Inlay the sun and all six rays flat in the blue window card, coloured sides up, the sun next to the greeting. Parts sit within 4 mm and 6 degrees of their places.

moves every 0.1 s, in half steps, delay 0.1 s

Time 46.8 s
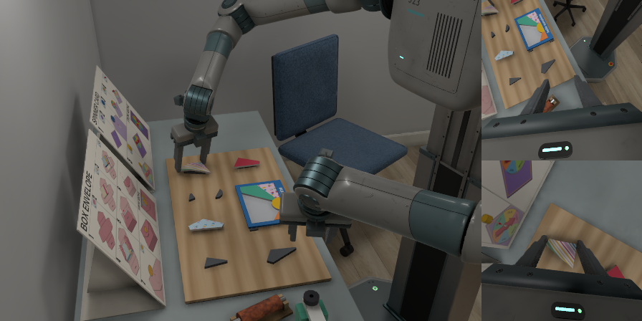C532 R459708573483595528585500553074e498606626 L535672450505586550599500490061e604604373

hold
hold
R504488499500496500500
R507478496500492500500
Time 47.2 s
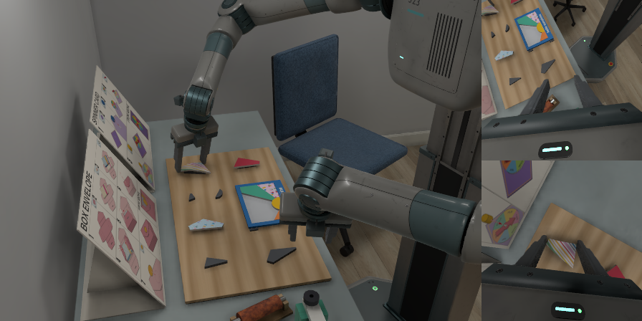C532 R459708573483595528585500553074e498606626 L535672450505586550599500490061e604604373

R513470489500480500500
R520468480500470500500
R525470475500460500500
R528474472500454500500
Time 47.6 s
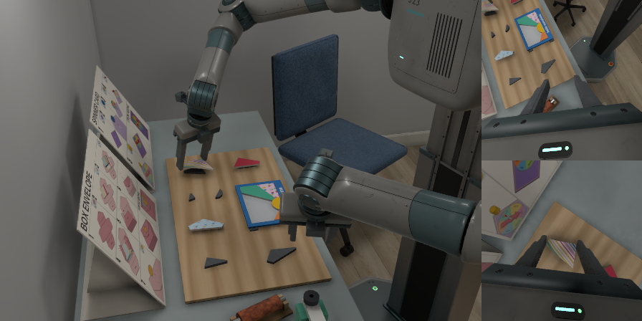C532 R461703571480595525578500562074e499604628 L535672450505586550599500490061e604604373

R530478471500450500500
R531482467500448500500e500488506
R531486467500448500500e499486506
R531488467500448500500
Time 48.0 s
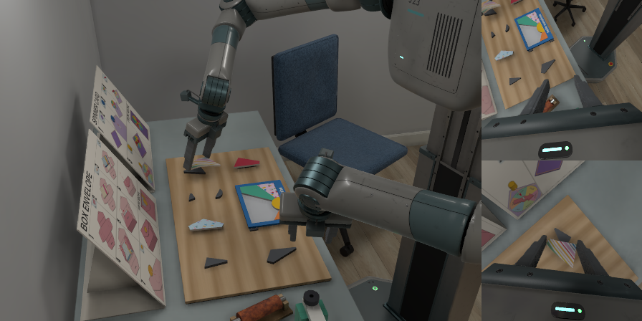C532 R466700566474595519558500581074e500603630 L535672450505586550599500490061e604604373

R531488467500448500500
R533490467500448500500
R533490467500448500500
R533492467500448500500
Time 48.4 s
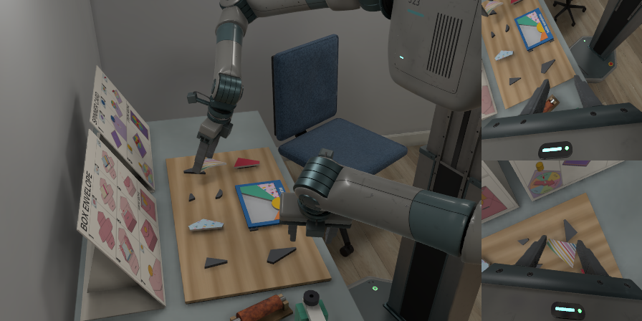C532 R470699561469595511532500595074e500601631 L535672450505586550599500490061e604605373

R534494465498448500500
R534494465498448500500
R534496465498448500500
R535496468500448500500
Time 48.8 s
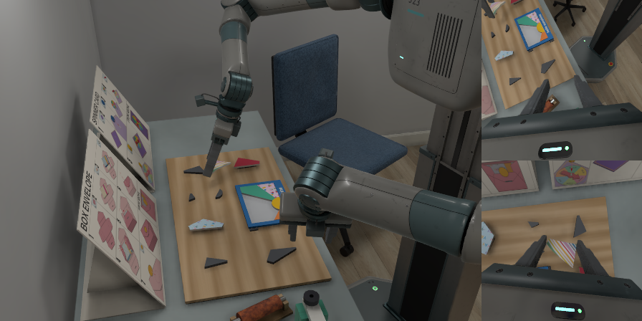C532 R475698556468595501504500600074e501600633 L535672450505586550599500490061e604604373

R535496468500448500500e498492500
R535496468500450500500
R536496466500450500500
R536498466500448500500
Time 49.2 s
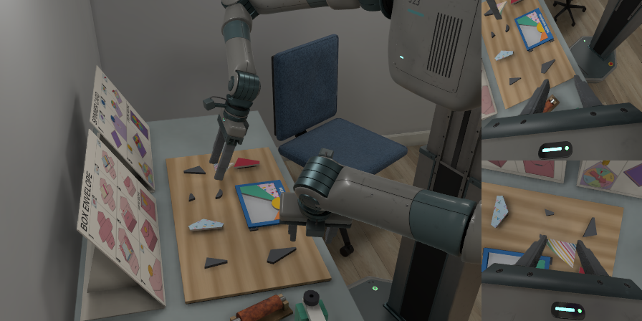C532 R481698550469595492475500597074e501599634 L535672450505586550599500490061e604604373

R538498466500448498500
R537500468500448498500
R537500468498448500500
R538500466498448500500e491490494
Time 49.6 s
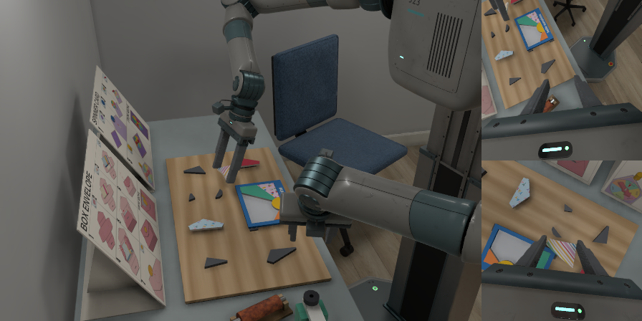C532 R486698545473595484448500585074e501599634 L535672450505586550599500490061e604604373

R537500468498448500500
R538500466500448500500
R539502469500448500500
R539502469500448500500
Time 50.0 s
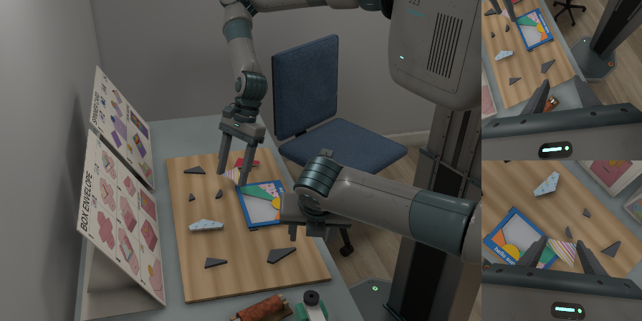C532 R492698540479595476426501567074e500598633 L535672450505586550599500490061e604605373

R539502469500448500500
R539502469500448498500
R539504469500448498500
R539506469500448498500e478492472
